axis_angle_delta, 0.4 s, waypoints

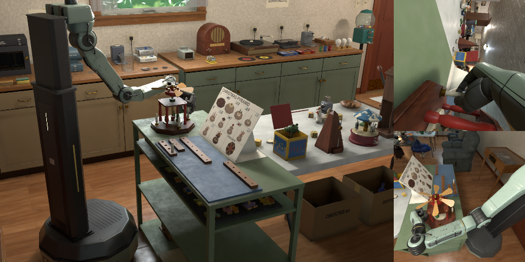R 565 -301 883, -66 -54 -52, 57 -81 12, 0, tips 17 46 147, 22 71 150, 9 54 76, -14 52 68. Base. Camera -1239 -1982 1772, 69 62 -38, 67 -74 1

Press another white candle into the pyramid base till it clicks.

position: 0.0 0.1 -1.4; rotation: 0.89 0.44 0.12 0.5; thumb: 0.6 3.0 -1.3; index: 0.6 -3.2 -1.6; middle: 0.0 0.0 0.0; ring: 0.0 0.0 0.0
base: 0.0 0.0 0.0
